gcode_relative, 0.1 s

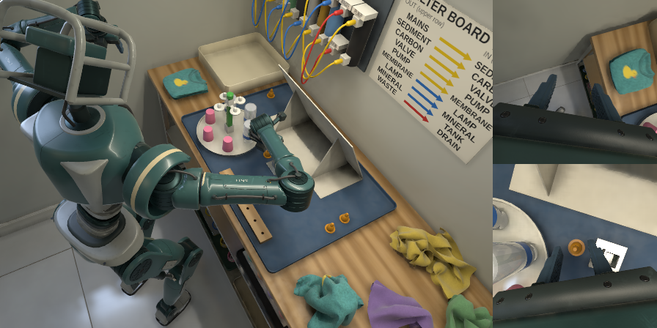R 511 -254 905, 41 2 -91, 8 -100 1, 42. L 398 391 1091, 35 24 -91, 57 -82 0, 59. Base. Camera -227 -614 1877, 51 31 -80, 58 -81 6

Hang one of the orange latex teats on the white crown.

T1 G91 G1 X0.0 Y0.1 Z-9.8
T2 G91 G1 X0.0 Y0.0 Z0.0 A0.0 B0.0 C0.0 S59.2
